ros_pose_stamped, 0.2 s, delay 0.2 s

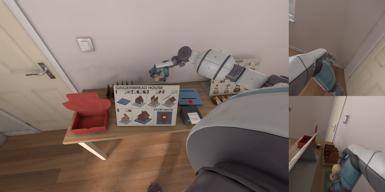R 581 -481 989, 0 29 -96, 83 53 16, 21, tips 24 29 133, 26 86 135, 9 55 84. L 536 462 1075, 81 -12 -57, -14 -99 0, 119, tips 21 14 152, 30 -130 154, 6 -130 154. Base. Camera 136 -46 1507, 53 -38 -76, -58 -81 0
right_pose: {position: {x: 0.5809, y: -0.4813, z: 0.9887}, orientation: {x: -0.465, y: -0.873, z: -0.130, w: 0.069}}
right_gripper: {position: 0.0210}
right_thumb: {thumb_x: 0.0243, thumb_y: 0.0290, thumb_z: 0.1334}
right_index: {index_x: 0.0255, index_y: 0.0859, index_z: 0.1350}
right_middle: {middle_x: 0.0086, middle_y: 0.0548, middle_z: 0.0837}
left_pose: {position: {x: 0.5361, y: 0.4617, z: 1.0753}, orientation: {x: 0.884, y: -0.063, z: 0.462, w: 0.033}}
left_gripper: {position: 0.1190}
left_thumb: {thumb_x: 0.0214, thumb_y: 0.0135, thumb_z: 0.1519}
left_index: {index_x: 0.0299, index_y: -0.1296, index_z: 0.1536}
left_middle: {middle_x: 0.0058, middle_y: -0.1302, middle_z: 0.1545}
base: {forward: 0.0000, left: 0.0000, turn_left: 0.000}

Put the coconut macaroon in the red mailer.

right_pose: {position: {x: 0.5510, y: -0.3857, z: 1.0519}, orientation: {x: -0.315, y: -0.942, z: -0.106, w: 0.034}}
right_gripper: {position: 0.0060}
right_thumb: {thumb_x: 0.0243, thumb_y: 0.0315, thumb_z: 0.1326}
right_index: {index_x: 0.0261, index_y: 0.0816, index_z: 0.1336}
right_middle: {middle_x: 0.0086, middle_y: 0.0548, middle_z: 0.0816}
left_pose: {position: {x: 0.5362, y: 0.4619, z: 1.0761}, orientation: {x: 0.884, y: -0.063, z: 0.462, w: 0.033}}
left_thumb: {thumb_x: 0.0213, thumb_y: 0.0135, thumb_z: 0.1519}
left_index: {index_x: 0.0299, index_y: -0.1295, index_z: 0.1536}
left_middle: {middle_x: 0.0058, middle_y: -0.1300, middle_z: 0.1545}
base: {forward: 0.0001, left: 0.0000, turn_left: 0.000}
